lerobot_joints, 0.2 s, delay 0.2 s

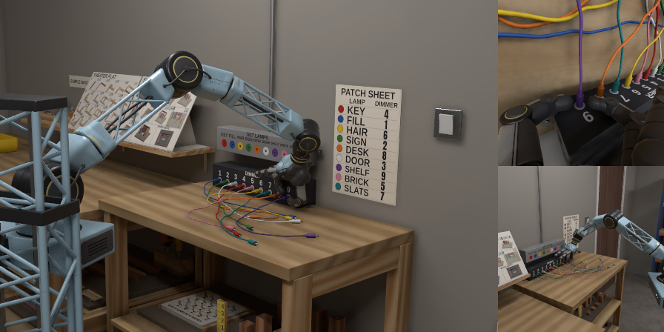R joints 20 53 -26 72 59 67 -126, 848 -361 32, 39 38 -84, 37 77 52, 24, tips 0 -25 157, 30 126 156, 0 22 160, -30 125 156. Torso joints 410. Base. Camera -1297 -1089 573, 91 37 -19, 38 -93 1
{"j1.pos": 20.2, "j2.pos": 53.0, "j3.pos": -25.6, "j4.pos": 71.8, "j5.pos": 59.4, "j6.pos": 66.7, "j7.pos": -126.2, "grip.pos": 16, "thumb_x.pos": 0.0, "thumb_y.pos": -25.5, "thumb_z.pos": 157.1, "index_x.pos": 30.3, "index_y.pos": 125.9, "index_z.pos": 155.8, "middle_x.pos": 0.0, "middle_y.pos": 21.9, "middle_z.pos": 159.9, "ring_x.pos": -30.3, "ring_y.pos": 125.1, "ring_z.pos": 156.0, "t1.pos": 410.3, "forward.pos": 0.0, "left.pos": 0.0, "turn_left.pos": 0.0}

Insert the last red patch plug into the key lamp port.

{"j1.pos": 20.4, "j2.pos": 50.8, "j3.pos": -25.9, "j4.pos": 74.0, "j5.pos": 58.8, "j6.pos": 66.6, "j7.pos": -126.8, "grip.pos": 15, "thumb_x.pos": 0.0, "thumb_y.pos": -23.6, "thumb_z.pos": 158.0, "index_x.pos": 30.3, "index_y.pos": 125.1, "index_z.pos": 156.1, "middle_x.pos": 0.0, "middle_y.pos": 22.1, "middle_z.pos": 159.8, "ring_x.pos": -30.3, "ring_y.pos": 124.8, "ring_z.pos": 156.4, "t1.pos": 410.4, "forward.pos": 0.0, "left.pos": 0.0, "turn_left.pos": 0.0}
